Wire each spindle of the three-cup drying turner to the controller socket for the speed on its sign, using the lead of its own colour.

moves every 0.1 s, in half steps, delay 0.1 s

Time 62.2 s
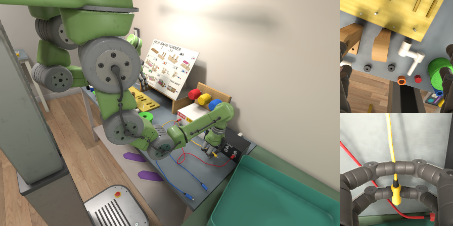C535 R558652388499600499578501562000t518495629i518504629m482510628r482489629e492602352 L448613491500600500588500453126t518574647i518426647m482426647r482574647e410577430

R497486494497462506500
R497486494496462504500
R497488494496462504500
R500488494496462504500
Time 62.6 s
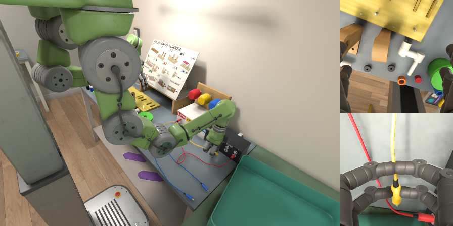C535 R558649387497600496558505581000t518495629i518504629m482510628r482489629e493600353 L448613491500600500588500453126t518574647i518426647m482426647r482574647e410577430

R504488493494464503500
R506490492493462501500
R507492493494462503500e506482506 Le501502501
R507496493496462501500
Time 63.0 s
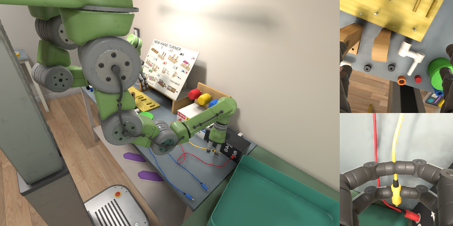C535 R559647385496600491533510594000t518495629i518504629m482510628r482489629e495598354 L448613491500600500588500453126t518574647i518426647m482426647r482574647e410577430

R510496493494462500500
R509500492493462501500
R511500492494462500500
R513500493494462500500
